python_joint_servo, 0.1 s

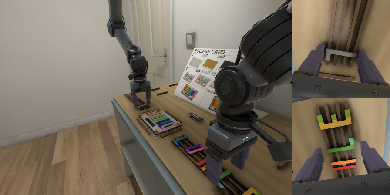R joints -23 68 -80 109 18 -38 -5, -51 -342 53, 0 0 -100, -99 17 0, 74. L joints 12 42 -103 107 -8 -64 7, 36 143 35, -1 0 -100, 98 -18 -1, 66. Torso joints 756. Base. Camera -324 -443 348, 51 77 -38, 81 -58 -8
right.servo_j([-0.410, 1.184, -1.394, 1.898, 0.317, -0.666, -0.095])
right.gripper.move(0.074)
left.servo_j([0.213, 0.725, -1.803, 1.865, -0.143, -1.113, 0.123])
left.gripper.move(0.066)
torso.move(0.756)
base.move(0.000, 0.000, 0.000)

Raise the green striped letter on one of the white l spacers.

left.servo_j([0.213, 0.720, -1.805, 1.856, -0.139, -1.109, 0.122])
